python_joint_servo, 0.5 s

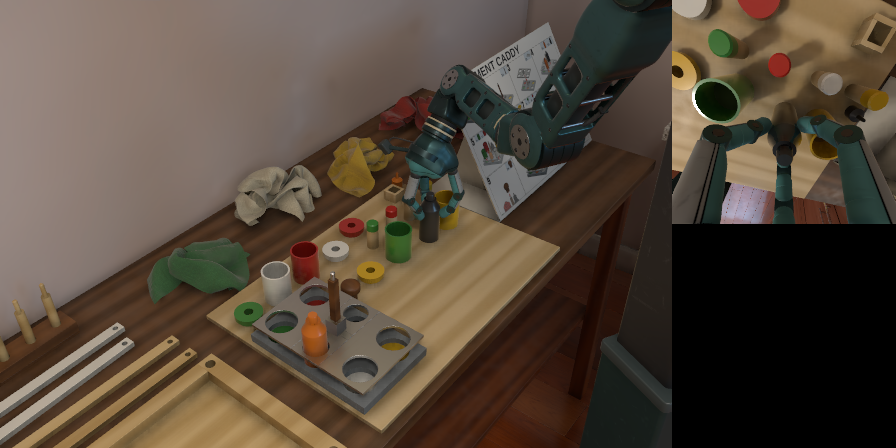R joints 2 22 68 39 -102 76, 484 51 83, 0 1 -100, 27 -96 -1, 35, tips 0 -26 152, 23 13 153, -22 13 152. Torso joints 815. Base. Camera -532 614 887, 76 -28 -59, -37 -93 -5
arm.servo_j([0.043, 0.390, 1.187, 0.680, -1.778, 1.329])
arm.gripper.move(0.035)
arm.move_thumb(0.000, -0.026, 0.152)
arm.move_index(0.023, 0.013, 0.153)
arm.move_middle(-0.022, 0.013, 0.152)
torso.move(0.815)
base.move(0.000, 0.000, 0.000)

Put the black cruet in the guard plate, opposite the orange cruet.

arm.servo_j([0.029, 0.314, 1.367, 0.702, -1.822, 1.442])
arm.gripper.move(0.018)
arm.move_thumb(0.000, -0.008, 0.145)
arm.move_index(0.001, 0.001, 0.141)
arm.move_middle(-0.001, 0.001, 0.141)
